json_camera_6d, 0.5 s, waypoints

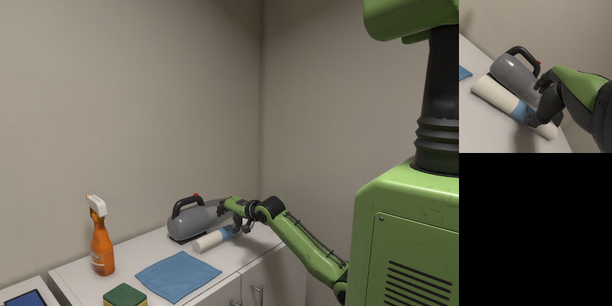R -6 235 1031, -25 69 68, -60 -66 45, 64, tips 14 7 125, 21 87 126, 4 86 125, -12 87 122. Camera 533, 0 -98 -22
{"arm": {"position": [-0.006, 0.235, 1.031], "rotation": [-0.758, 0.295, -0.581, -0.602, -0.658, 0.452], "gripper": 0.064, "thumb": [0.014, 0.007, 0.125], "index": [0.021, 0.087, 0.126], "middle": [0.004, 0.086, 0.125], "ring": [-0.012, 0.087, 0.122]}}

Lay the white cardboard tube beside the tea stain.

{"arm": {"position": [-0.016, 0.275, 1.061], "rotation": [-0.760, 0.280, -0.586, -0.597, -0.657, 0.460], "gripper": 0.064, "thumb": [0.015, 0.008, 0.125], "index": [0.021, 0.085, 0.126], "middle": [0.004, 0.084, 0.125], "ring": [-0.012, 0.085, 0.122]}}
